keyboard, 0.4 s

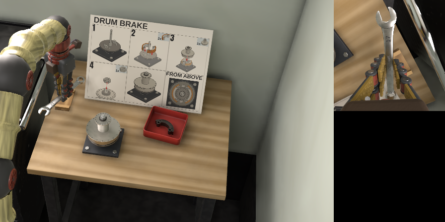R -259 1355 1254, 0 100 0, -82 0 57, 17. Base. Camera 1447, 5 75 66, 100 -7 0

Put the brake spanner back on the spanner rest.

> a3 f42 w47 q10 x17
